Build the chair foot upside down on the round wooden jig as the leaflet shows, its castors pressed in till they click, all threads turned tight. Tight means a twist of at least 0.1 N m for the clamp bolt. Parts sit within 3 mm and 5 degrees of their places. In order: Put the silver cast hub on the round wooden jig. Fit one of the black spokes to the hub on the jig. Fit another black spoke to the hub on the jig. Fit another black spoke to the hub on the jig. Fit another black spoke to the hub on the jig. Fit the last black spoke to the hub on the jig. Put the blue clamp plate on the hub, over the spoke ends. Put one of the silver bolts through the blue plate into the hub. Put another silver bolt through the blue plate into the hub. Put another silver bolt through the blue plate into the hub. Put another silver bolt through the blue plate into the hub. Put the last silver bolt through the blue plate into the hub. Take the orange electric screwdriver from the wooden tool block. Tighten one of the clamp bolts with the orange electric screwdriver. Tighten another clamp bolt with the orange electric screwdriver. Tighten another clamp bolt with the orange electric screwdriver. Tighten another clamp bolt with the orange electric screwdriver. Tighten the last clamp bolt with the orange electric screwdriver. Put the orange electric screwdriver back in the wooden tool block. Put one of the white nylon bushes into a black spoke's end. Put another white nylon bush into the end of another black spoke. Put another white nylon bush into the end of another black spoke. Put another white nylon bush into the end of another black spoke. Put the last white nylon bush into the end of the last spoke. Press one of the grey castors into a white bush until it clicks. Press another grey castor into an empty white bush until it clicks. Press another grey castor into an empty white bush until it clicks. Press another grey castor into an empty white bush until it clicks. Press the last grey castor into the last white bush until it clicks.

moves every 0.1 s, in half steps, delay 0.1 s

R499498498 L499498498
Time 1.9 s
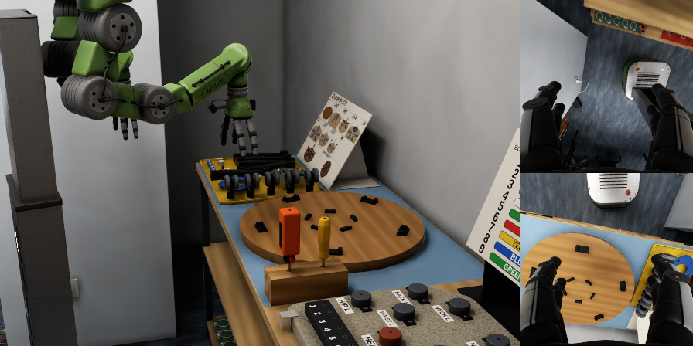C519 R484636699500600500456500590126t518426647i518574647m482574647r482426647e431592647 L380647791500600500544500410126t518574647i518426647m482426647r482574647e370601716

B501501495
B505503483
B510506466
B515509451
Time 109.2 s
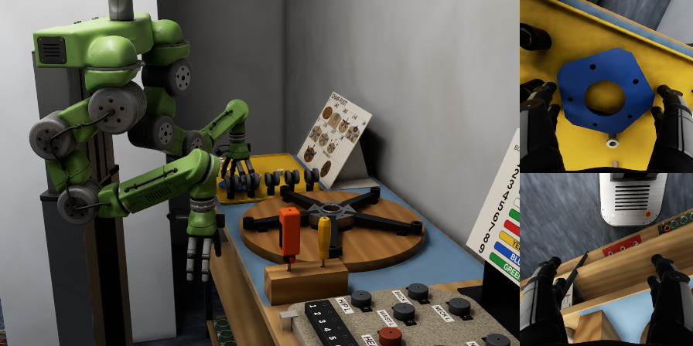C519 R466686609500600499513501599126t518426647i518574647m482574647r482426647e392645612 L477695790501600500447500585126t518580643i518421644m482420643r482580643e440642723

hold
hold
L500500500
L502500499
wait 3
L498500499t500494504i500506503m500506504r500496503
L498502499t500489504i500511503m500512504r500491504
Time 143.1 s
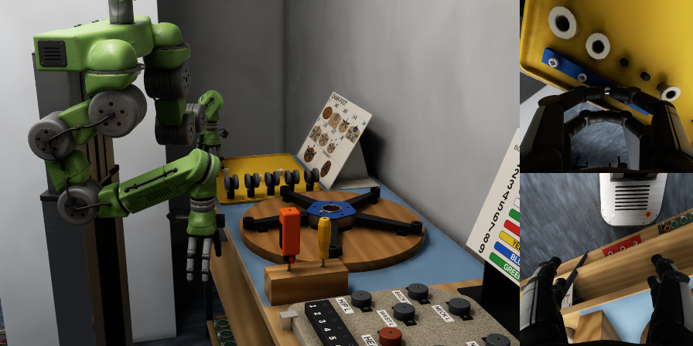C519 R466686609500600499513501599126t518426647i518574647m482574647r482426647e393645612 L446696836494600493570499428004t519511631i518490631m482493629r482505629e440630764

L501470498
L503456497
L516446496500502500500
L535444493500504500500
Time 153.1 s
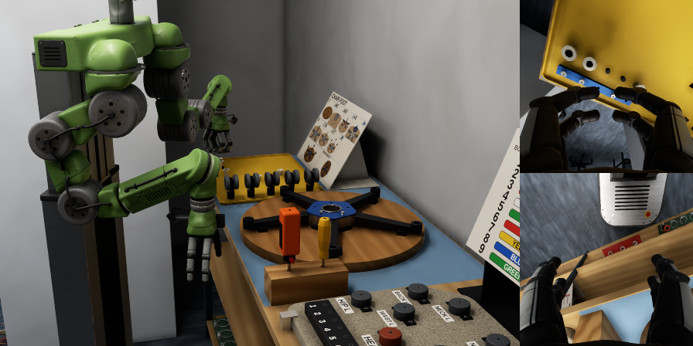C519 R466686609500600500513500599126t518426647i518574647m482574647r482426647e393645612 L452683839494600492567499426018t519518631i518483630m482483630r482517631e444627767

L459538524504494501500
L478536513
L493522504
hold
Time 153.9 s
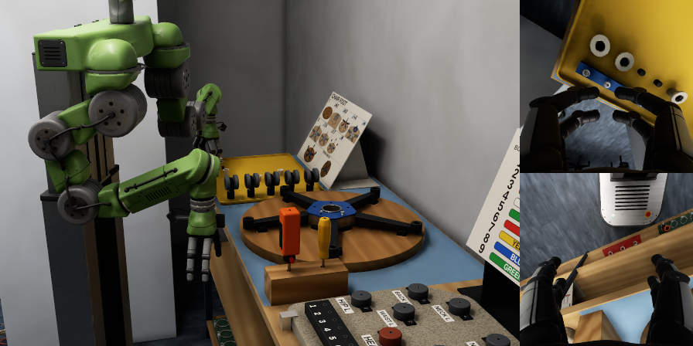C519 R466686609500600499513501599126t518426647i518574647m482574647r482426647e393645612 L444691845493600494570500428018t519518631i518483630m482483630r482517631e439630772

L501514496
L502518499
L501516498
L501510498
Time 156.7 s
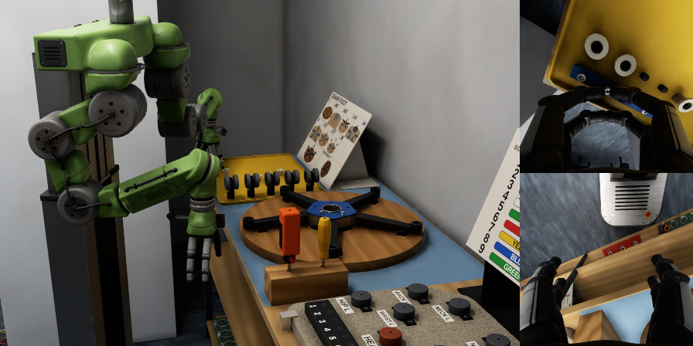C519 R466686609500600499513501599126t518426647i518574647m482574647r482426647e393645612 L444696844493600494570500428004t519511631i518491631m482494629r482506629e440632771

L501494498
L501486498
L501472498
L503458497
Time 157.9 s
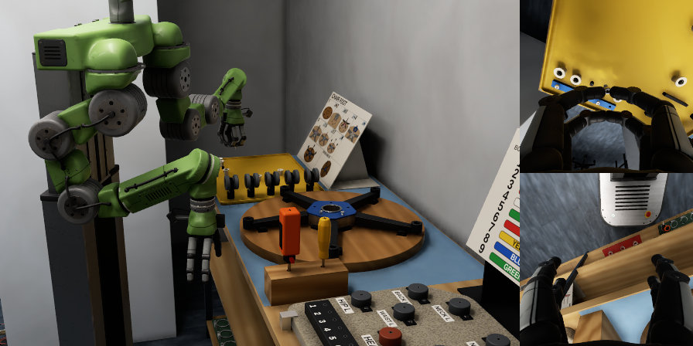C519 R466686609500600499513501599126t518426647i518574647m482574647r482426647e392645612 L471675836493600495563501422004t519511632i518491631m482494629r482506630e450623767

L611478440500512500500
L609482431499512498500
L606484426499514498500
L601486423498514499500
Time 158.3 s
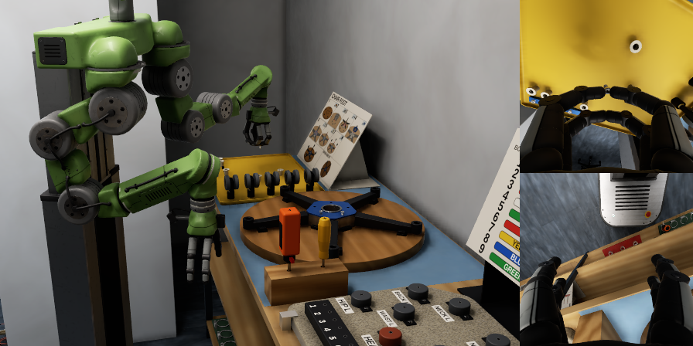C519 R466686609500600499513501599126t518426647i518574647m482574647r482426647e392645612 L495671822493600496555501417004t519511632i518491631m482494629r482506630e460620760

L598486416498512499500e541496463
Re500504500 L592490410498512499500e537498460
L588490407499514498500
L583492404498514499500
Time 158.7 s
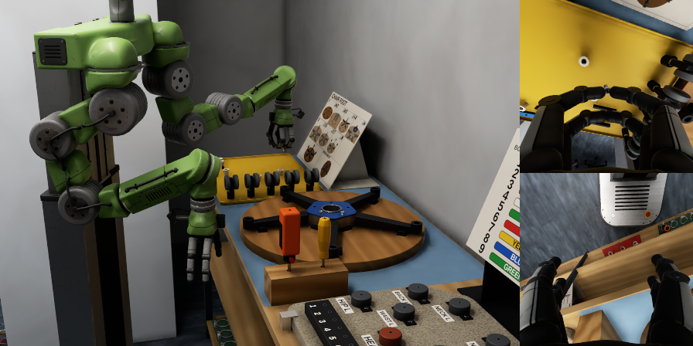C519 R466686609500600499513501599126t518426647i518574647m482574647r482426647e393645612 L516668804492600497547501412004t519511632i518491631m482494629r482506630e469619751

L578494398498512499500
L571496395498512499500
L566498389499514498500
L560498388501514498500e519506451
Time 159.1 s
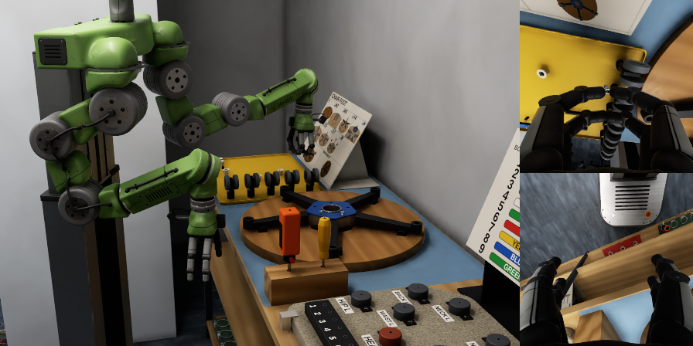C519 R466686609500600499513501599126t518426647i518574647m482574647r482426647e393645612 L533668781492600497538500407004t519511632i518491631m482494629r482506630e475617741

L551498383500514500500e517508451
L546500380498512499500
L541502376498512499500
L533504374498514499500
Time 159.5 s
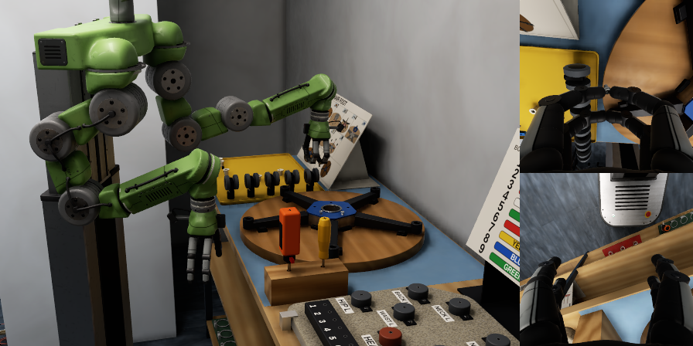C519 R466686609500600499513501599126t518426647i518574647m482574647r482426647e393645612 L545668753492600499527501404004t519511632i518491631m482494629r482506630e479618727

L525506374498514499500
L518508375498514499500e501506451
Re498496499 L511510377498514499500e498512452
L504512381498512499500
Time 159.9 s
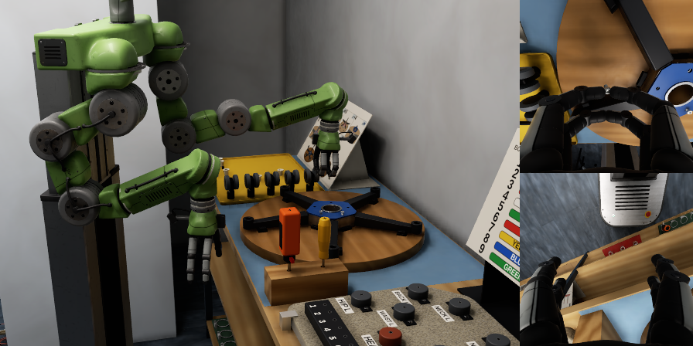C519 R466686609500600499513501599126t518426647i518574647m482574647r482426647e393645612 L549670729492600499518501402004t519511632i518491631m482494629r482506630e479618718

L498514398498510499500
L495518418498510499500
L496524445
L495530470
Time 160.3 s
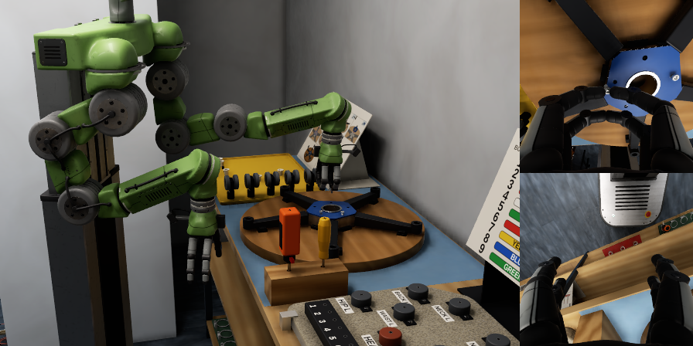C519 R466686609500600499513501599126t518426647i518574647m482574647r482426647e392645612 L548674708492600500510500401004t519511632i518491631m482494629r482506630e477620710

L497518489500502500500
L499506498
L498500499498500499500
hold
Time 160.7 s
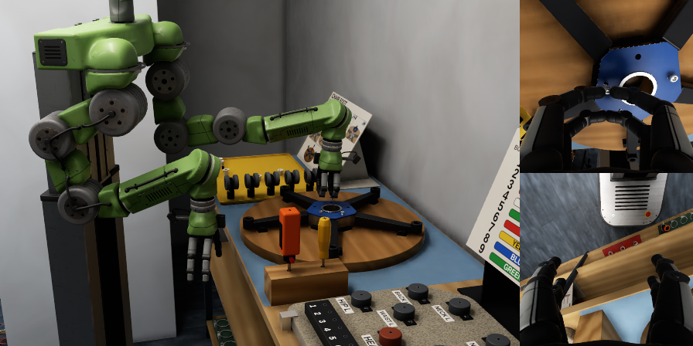C519 R466686609500600500513501599126t518426647i518574647m482574647r482426647e392645612 L548677706492600500509500400004t519511632i518491631m482494629r482506630e477622708

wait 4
L498500501
hold
hold
L498498501
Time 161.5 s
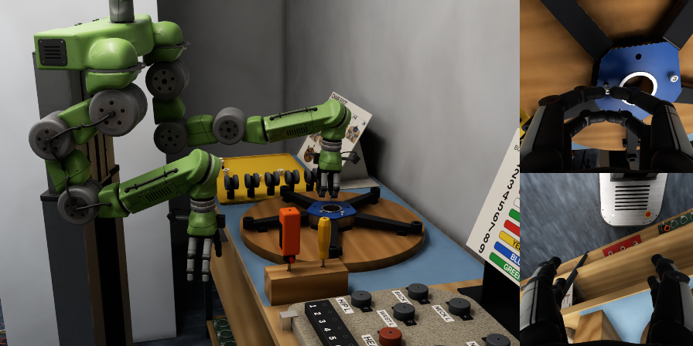C519 R466686609500600500513500599126t518426647i518574647m482574647r482426647e392645612 L548677706492600499509500400004t519511632i518491631m482494629r482506630e476622708

hold
L498498501498500501500
L498500501489500503500
L499502502484500506500
L499500502482500506500
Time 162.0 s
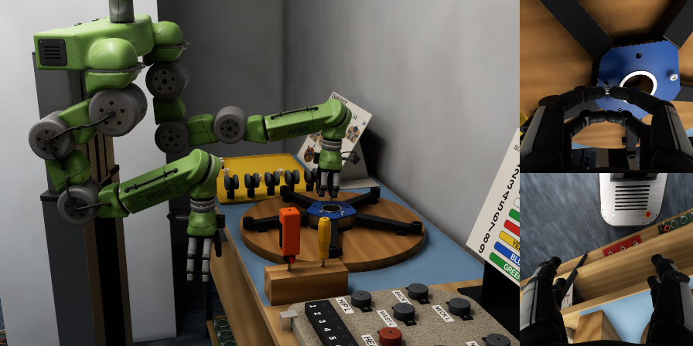C519 R466686609500600500513500599126t518426647i518574647m482574647r482426647e392645612 L548677706490599494510495401004t519511632i518491631m482494629r482506630e477622709

L497502503484500504500
L498504501
L498506499
L498506499
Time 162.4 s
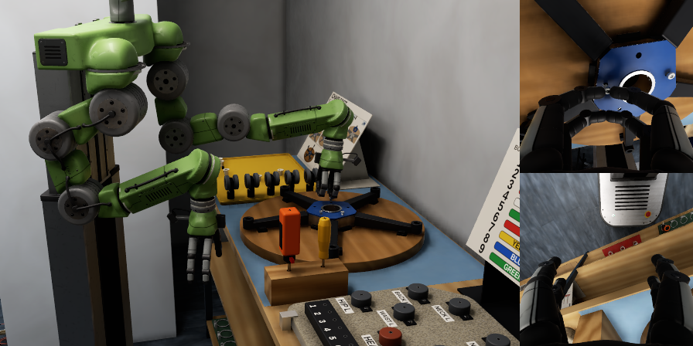C519 R466686609500600500513501599126t518426647i518574647m482574647r482426647e392645612 L548678706487598485510487401004t519511632i518491631m482494629r482506630e479621711

L498506499
L499506502
L499506502
hold
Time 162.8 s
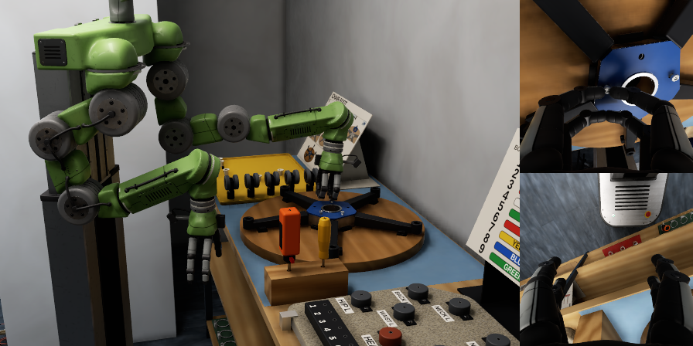C519 R466686609500600500513500599126t518426647i518574647m482574647r482426647e392645612 L548680706487598486510487401004t519511632i518490631m482494629r482506630e479621712

L498498499
hold
hold
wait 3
Lt500495497i501506497m500504498r500496498
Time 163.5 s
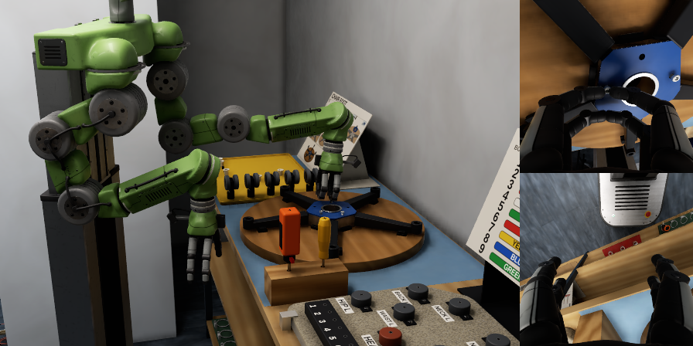C519 R466686609500600500513500599126t518426647i518574647m482574647r482426647e392645612 L548680706487598486510487401004t519511632i518490631m482494629r482506630e479622712

Lt500498499i500502499m500502499r500498499
L498496499t500501500i500499500m500499500r500501500
L498494499t500502500r500501500e500504500
L498484499t500503500i500498500m500498500r500502500e500502500
L498474499t500505500i500495500m500494500r500506500e502494501
L498478499t500505499i500493499m500491500r500509500
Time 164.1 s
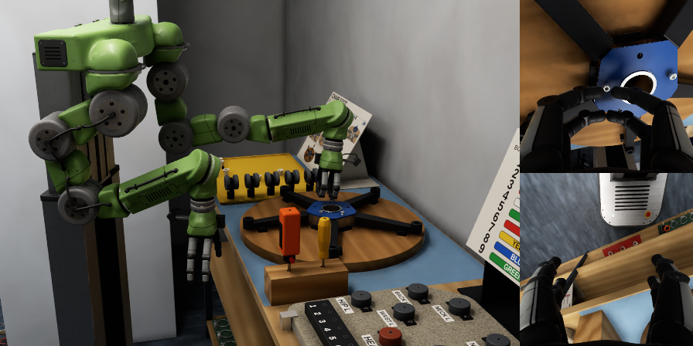C519 R466686609500600500513500599126t518426647i518574647m482574647r482426647e392645612 L548678706487598486510487401008t519513632i518489631m482492630r482508630e479622711

Li500495500m500492501
Li500497500
hold
L499498504
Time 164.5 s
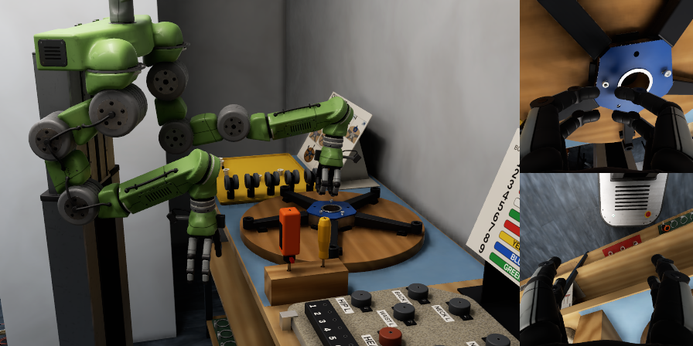C519 R466686609500600500513500599126t518426647i518574647m482574647r482426647e392645612 L548676706487598486510487401018t519518631i518483631m482483631r482516630e479621711

L493490519t500499500
L486484538
L478484560502502499500
L471488579
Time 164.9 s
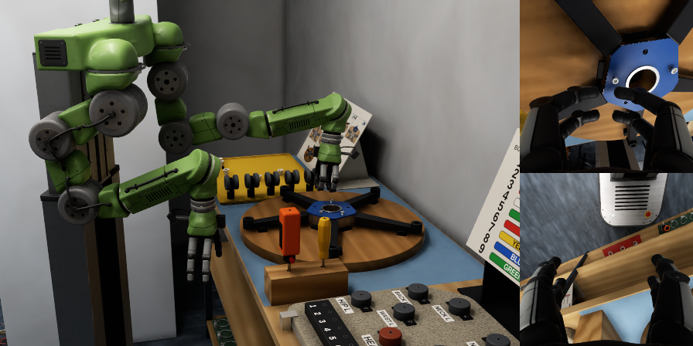C519 R466686609500600500513500599126t518426647i518574647m482574647r482426647e392645612 L546674712487598486509487401018t519517631i518483631m482483631r482517630e478620713

L464490598502502499500
L457492611e478506536
Re502500501 L452494613504502501500e478512536
L449498615504502499500
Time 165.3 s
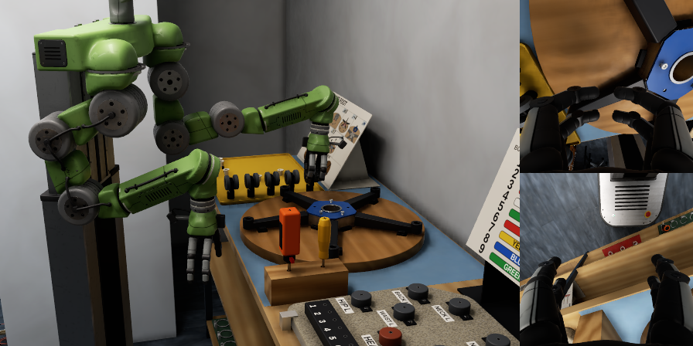C519 R466686609500600500513500599126t518426647i518574647m482574647r482426647e392645612 L539672734488598487508488401018t519517631i518483631m482483631r482517630e473620720

L445498616504502499500
L442498613504502501500
L440498612504504501500
L436498609504504499500
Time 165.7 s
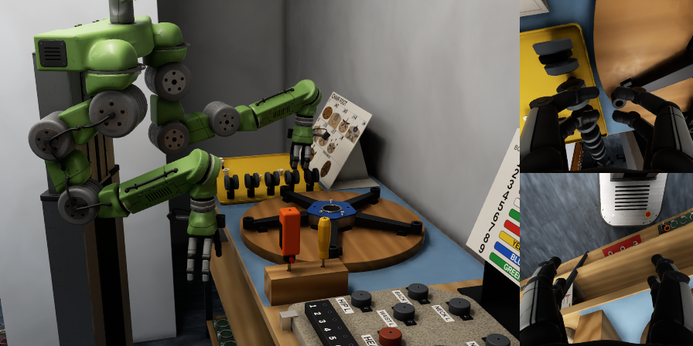C519 R466686609500600500513500599126t518426647i518574647m482574647r482426647e393645612 L528672759489599489507490401018t519517631i518483631m482483631r482517630e468622728

Re500498500 L432498610504502499500e480518538
L431500606504502499500e482512539
L427500605506502500500
L424500602e479498540
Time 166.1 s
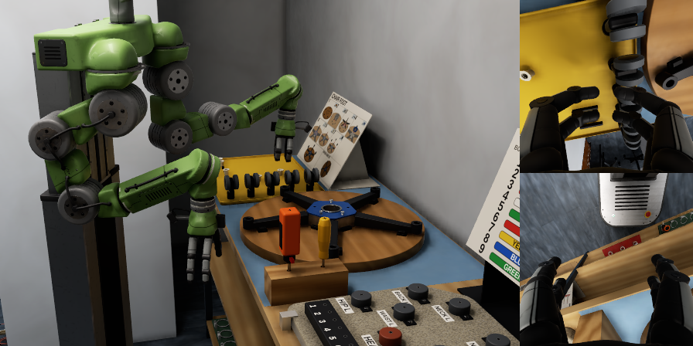C519 R466686609500600500513501599126t518426647i518574647m482574647r482426647e392645612 L514673783489599491505492400018t519517631i518483631m482483631r482517630e464624736

L422500600504502499500e479492542
L421502597504502499500e479496542
L417504596504502499500
L415504596506502500500
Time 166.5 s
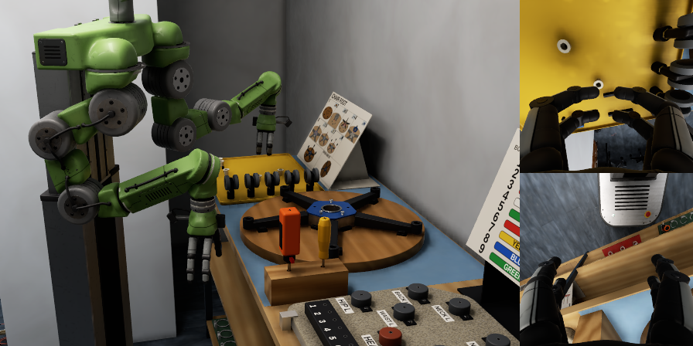C519 R466686609500600500513500599126t518426647i518574647m482574647r482426647e392645612 L495674808490599493503493400018t519517631i518483631m482483631r482517630e459623749

L414506593506502500500
L410508590504502499500
L407508587504502499500
L405512585506502500500
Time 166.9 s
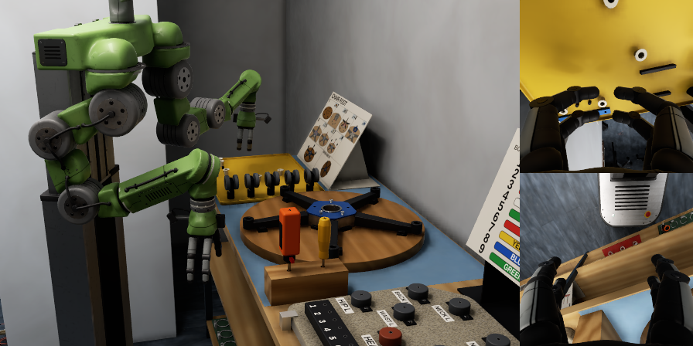C519 R466686609500600500513500599126t518426647i518574647m482574647r482426647e392645612 L476676828491599495502495400018t519517631i518483631m482483631r482517630e453624760

Re500498500 L405516580506502500500e466516549
L403520578506504500500
L404524574
L408530567506502500500
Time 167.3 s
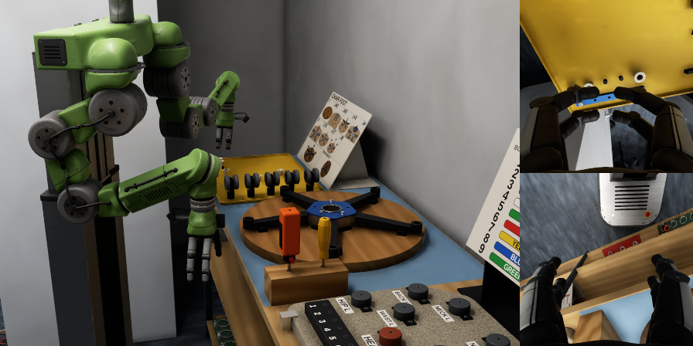C519 R466686609500600500513500599126t518426647i518574647m482574647r482426647e392644612 L458680844491600497500497400018t519517631i518483631m482483631r482517630e447626769

L419534557
L435536545
L459538529
L480536513504502499500
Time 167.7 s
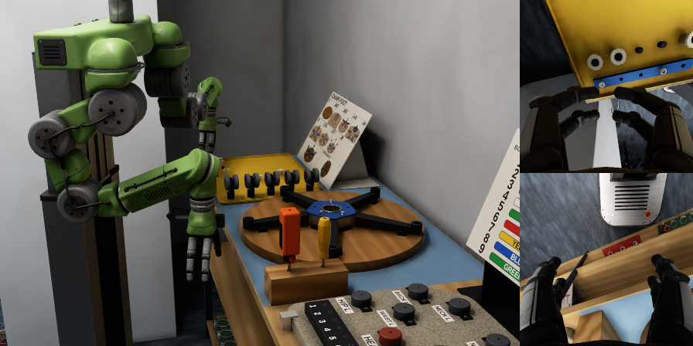C519 R466686609500600500513500599126t518426647i518574647m482574647r482426647e392644613 L442687855491600498500498400018t519517631i518483631m482483631r482517630e440624779

L495522503
L500506500504500501500
L502500499
hold
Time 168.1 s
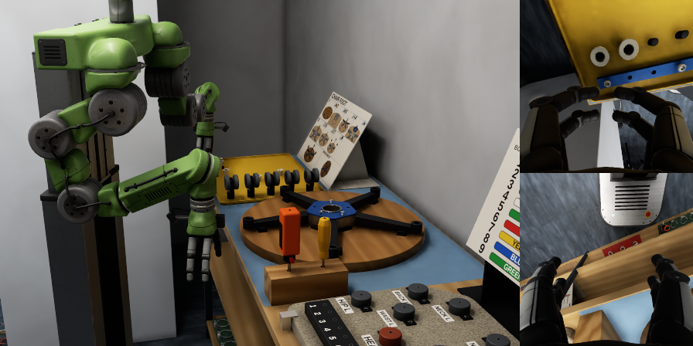C519 R466686609500600499513501599126t518426647i518574647m482574647r482426647e392644613 L440691857491600500499500400018t519517631i518483631m482483631r482517630e439625780

hold
hold
L501498496
L503496497
hold
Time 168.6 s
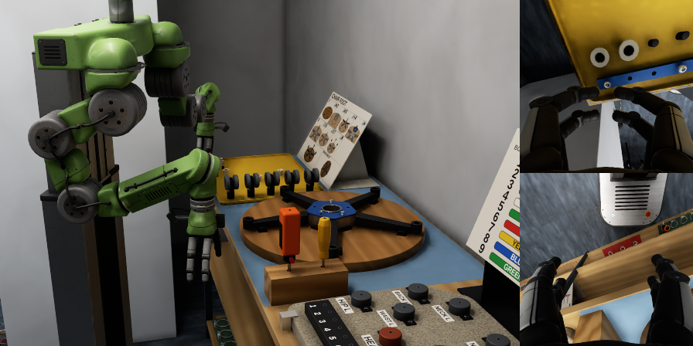C519 R466686609500600499513501599126t518426647i518574647m482574647r482426647e392644612 L440692856491600500499500400018t519517631i518483631m482483631r482517630e439625779

hold
hold
L499510498
L499520496
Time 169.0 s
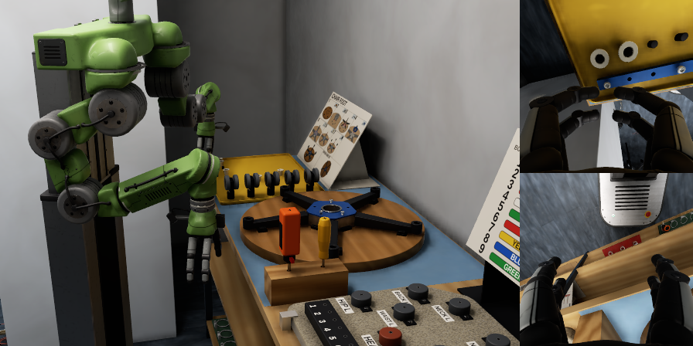C519 R466686609500600499513501599126t518426647i518574647m482574647r482426647e392644612 L441692857491600500499500400018t519517631i518483631m482483631r482517630e439625779

L499520496
L499514498500502500500
hold
hold
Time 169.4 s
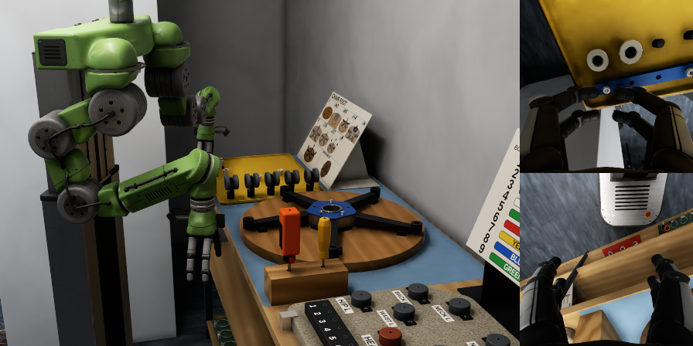C519 R466686609500600499513501599126t518426647i518574647m482574647r482426647e392644612 L440696856491600500498500400018t519517631i518483631m482483631r482517630e439626780

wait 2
L501500498t500497500i500503500m500503500r500498501
Lt500495500i500505500m500505500r500496501
L501500498i500505500m500505500r500495500
Lt500496500i500505500m500505500r500495500
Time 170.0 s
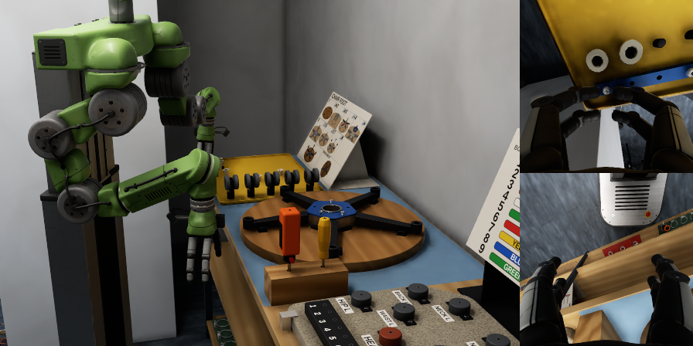C519 R466686609500600499513501599126t518426647i518574647m482574647r482426647e392644612 L440696856491600500498500400013t519514631i518485631m482485631r482515631e439626780

Lt500497500i500505500m500505500r500495500
Lt500497500i500505500m500505500r500495500
Lt500501500i500501500m500505500r500495500
Lt499500499i500502498m500501499r500499499
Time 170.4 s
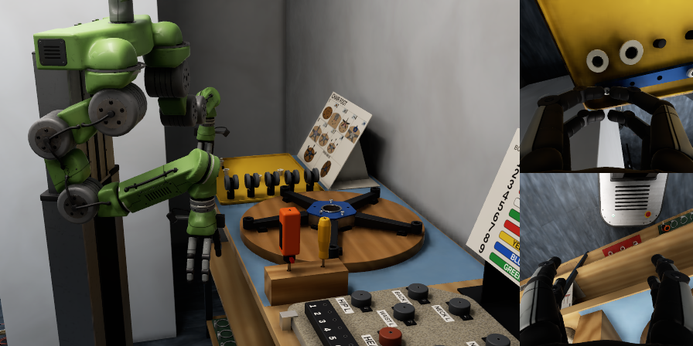C519 R466686609500600499513501599126t518426647i518574647m482574647r482426647e392644612 L440696856491600500498500400005t519511631i518490632m482491631r482509631e439626780

Lt499497498i500505497m500503498r500497498
Lt500496498i500506497m500504497r500496497
Lt500495497i500507497m500505497r500495497
Lt500494497i500509496m500506497r500494497
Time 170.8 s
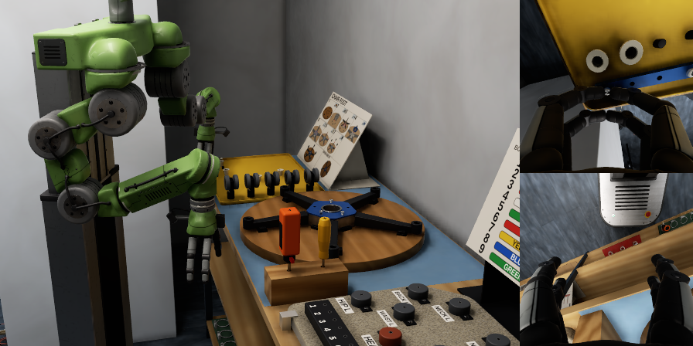C519 R466686609500600499513501599126t518426647i518574647m482574647r482426647e392644612 L440696856491600500498500400005t518511631i518490631m482494630r482507630e439626780

Lr500494497
hold
hold
hold
